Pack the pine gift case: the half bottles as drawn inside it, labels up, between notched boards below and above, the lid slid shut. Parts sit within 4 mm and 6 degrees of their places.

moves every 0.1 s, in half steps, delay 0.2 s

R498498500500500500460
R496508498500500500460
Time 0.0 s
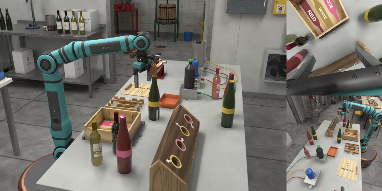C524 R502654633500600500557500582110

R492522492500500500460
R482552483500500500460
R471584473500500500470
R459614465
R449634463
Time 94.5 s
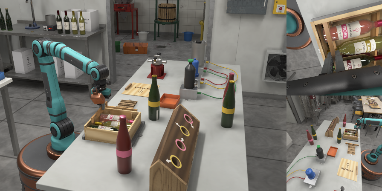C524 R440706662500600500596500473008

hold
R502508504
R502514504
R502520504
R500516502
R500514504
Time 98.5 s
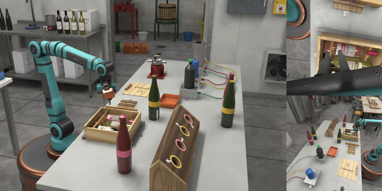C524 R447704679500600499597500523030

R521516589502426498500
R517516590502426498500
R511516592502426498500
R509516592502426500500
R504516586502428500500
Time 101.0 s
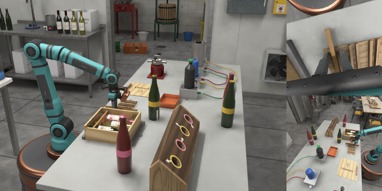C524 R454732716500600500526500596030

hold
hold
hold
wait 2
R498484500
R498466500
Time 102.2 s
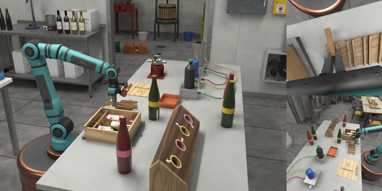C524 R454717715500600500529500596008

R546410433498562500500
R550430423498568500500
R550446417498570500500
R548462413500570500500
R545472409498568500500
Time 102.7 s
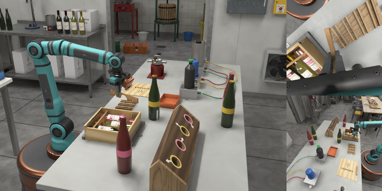C524 R464698700500600500569500572008

R543482405498568500500
R541490401498568500500
R539502397500570500500
R537510393500570500500
R533518389498568500500
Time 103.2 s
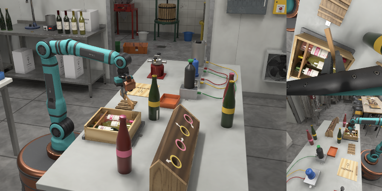C524 R474695679500600500596500527008

R529524389498566500500
R523536401498558500500
R516548420498548500500
R509550450498530500500
R503542476
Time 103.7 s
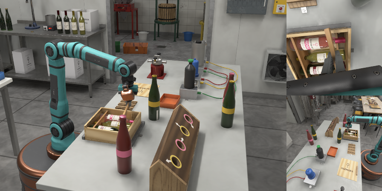C524 R481702656500600500598500479008

R500524494
hold
R498500502
hold
hold
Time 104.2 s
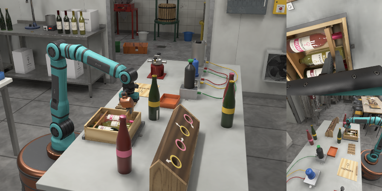C524 R481707653500600500596500473008

hold
hold
R500498504
hold
hold
R498496502
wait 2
R498506502
R498514502
R498518502
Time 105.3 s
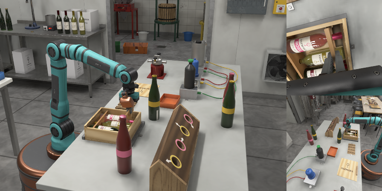C524 R482707653500600500596500473008

R498516502
R498512504
R500510506
R500510506
R500512504
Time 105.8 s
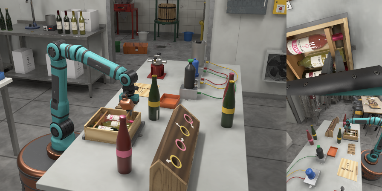C524 R481711653500600500596500473008

R498516502
R498522502
R498528502
R498532500
R498532500
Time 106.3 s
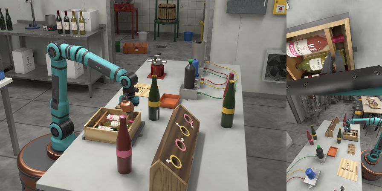C524 R482715654500600500596500473008

R498528500
R498520502
R498512502
R498506502
hold
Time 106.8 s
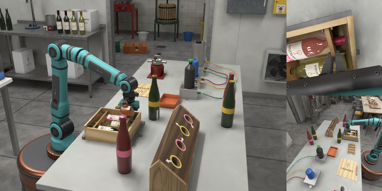C524 R482722654500600500596500473008

hold
R500498502500500500513
hold
hold
R498498502
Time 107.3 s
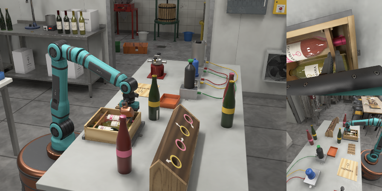C524 R482723654500600500596500473019

R498496502
R498482502
R498464502
R498430502
R498406508500496500500
R501398532500486498500
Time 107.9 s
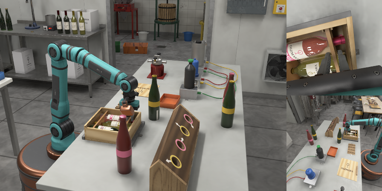C524 R482718654500600500596500473021

R500412564500472500500
R499444606500454500500
R498472634498440500500
R496496650500430498500
R498506650500426498540
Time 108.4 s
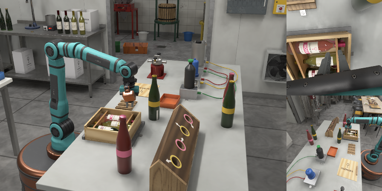C524 R482701669500600499600500497021

R500514644502426498540
R504516640500426500540
R506518636500426500538
R508518634500426500500
R510518632502428500500
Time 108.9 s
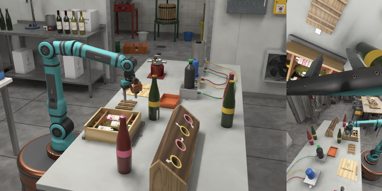C524 R482704701501600499586500552084

R510518632502428500500
R510518632502428500500
R508518634502426500500
R506518634502426500500
R506520634502426500500
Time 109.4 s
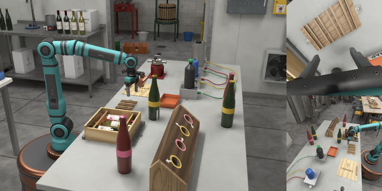C524 R484708730501600499545500589084

R504520634502426500500
R502522636502426500500
R496520638502426500500
R494520640502428500500
R490520642502428500500
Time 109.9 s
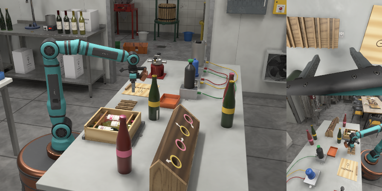C524 R485713760501600500489501599084

R486522642502428500500
R480524645502426500500
R474522647502426502500
R470524647502426502500
R466524647502428502500
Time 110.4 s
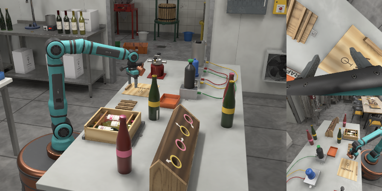C524 R482718792501600500438501578084

R462524639502432500500
R460522625502438500500
R467516595502454500500
R476510565502468500500
R487504532
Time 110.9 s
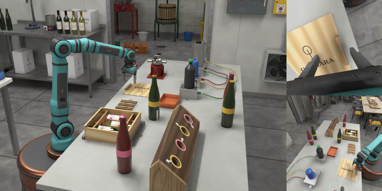C524 R474723821500600500408500539084

hold
hold
hold
hold
hold
R498498498
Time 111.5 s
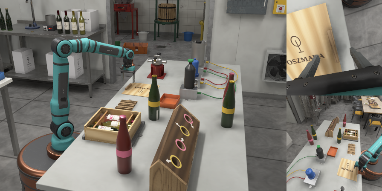C524 R473723825500600500406500533084

R498498496
hold
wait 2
R498508498500498500500
R498520496
R498540496
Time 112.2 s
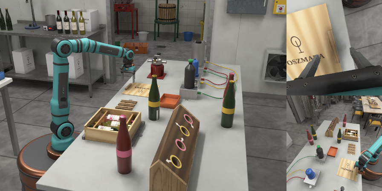C524 R473724825500600501406500533084

R498552496
R498552496
R498538498
R498520498
hold
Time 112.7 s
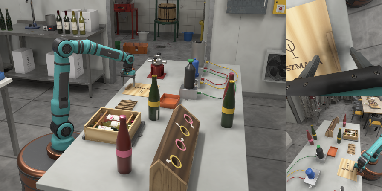C524 R473734824500600500405500532084

R498500498500500500500
R498498500500500500460
R498498500500500500460
R498496500500500500460
R498496498500500500460
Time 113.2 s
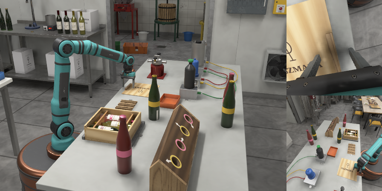C524 R473735824500600500405500532057

R498496498500500500460
R498496498500500500479
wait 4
R498482500
R498464498
R498432488500506498500
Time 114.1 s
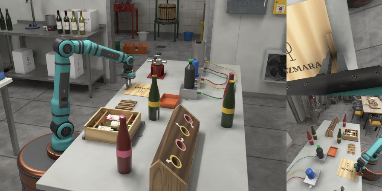C524 R473735824500600500405499532015

R495406470498516498500
R492394434498534498500
R489396402498552500500
R489410376498564500500
R490422368498570500500
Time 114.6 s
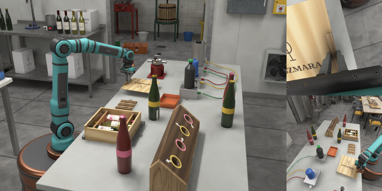C524 R472719818499600500410499544015

R494436364498572500500
R498446362496572500500
R502454360496572500500
R506460358496572498500
R506466358496572498500
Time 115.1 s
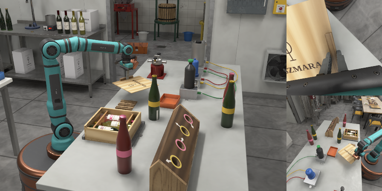C524 R471704788498600500447499585015

R506470356496572498500
R506472354496572498500
R504476352498572498500
R502480350498572498500
R498482350496572500500
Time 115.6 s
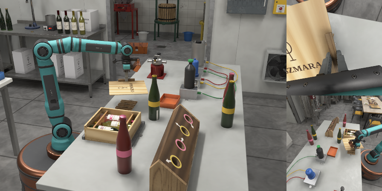C524 R473697757499600501500499600015

R494484346496572500500
R490486344496572498500
R484490342496574498500
R478492343496574498500
R472494341496572500500
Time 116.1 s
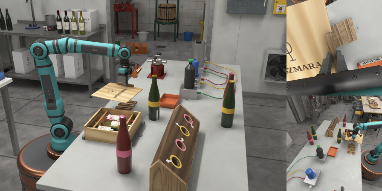C524 R472693724500600502553499585015

R468496341496570500500
R460496341496570500500
R454498343496572498500
R448496345496572498500
R444496348498572500500
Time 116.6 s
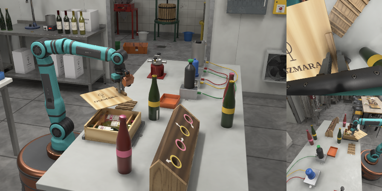C524 R465692689501600501590498544015

R442496350498572500500
R440498352498574502500
R438498356498574502500
R438498358498574502500
R438498360498572500500
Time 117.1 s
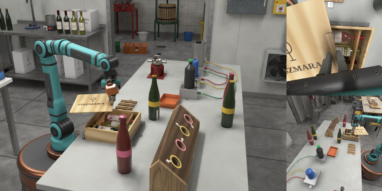C524 R453692656503600500599497489015

R438498362498572500500
R440500362500572502500
R442502362500574502500
R446504359500574502500
R450508359500574502500
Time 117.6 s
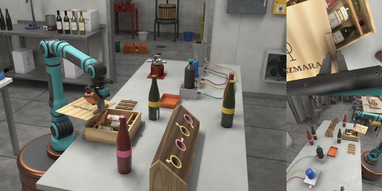C524 R440691625503600498578497438015

R456510357500572502500
R464516355502572502500
R474522353502572500500
R484530352502572500500
R498538352502570500500
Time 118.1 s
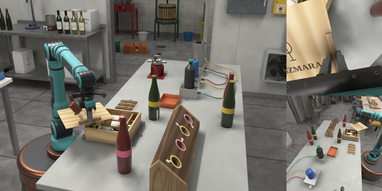C524 R431694594501600498532498405015

R508546356502568502500
R515562378502558502500
R513574406502544502500
R509568448500526500500
R503552478
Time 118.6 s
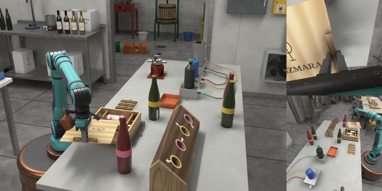C524 R431705562500600500481500402015

R500526498
hold
hold
R500496502502500500500
hold
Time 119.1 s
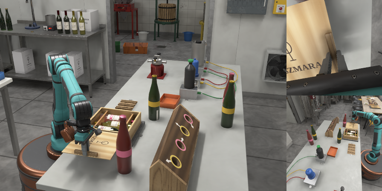C524 R432714557500600499473499404015

hold
hold
hold
R498494506
hold
R500494506
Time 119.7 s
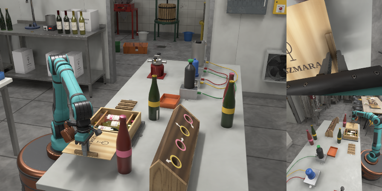C524 R432714557500600500473500404015

hold
R500496504502500500500
hold
hold
R500496510
R503496518
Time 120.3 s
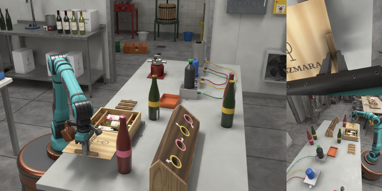C524 R432714558500600500473500404015

R507496526
R507496528502500498500
R507498528
R505498526
R505496528
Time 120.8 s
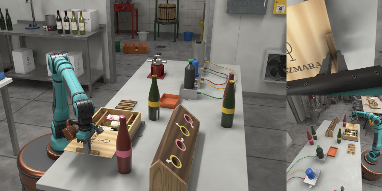C524 R434714562500600500473501404015

R507496532
R509496540
R513496550
R516496564
R520496579
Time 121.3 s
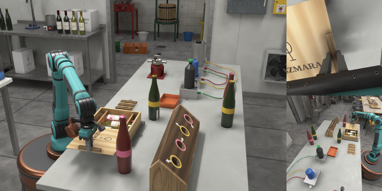C524 R436714569500600500473500404015

R522496587
R525494591
R523496589502500500500
R525496591
R523496589
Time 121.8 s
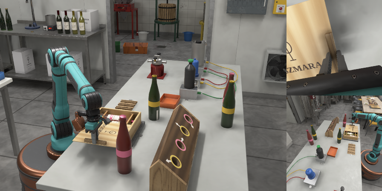C524 R441715587500600500473500404015

R525496591
R523496591
R523496589
R522494583
R520496575
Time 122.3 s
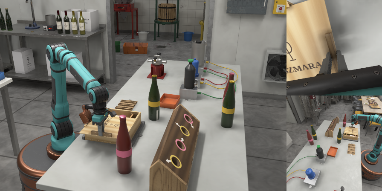C524 R446715607500600500473500404015

R516496560
R509496542
R505496526
R503496520
R502496514
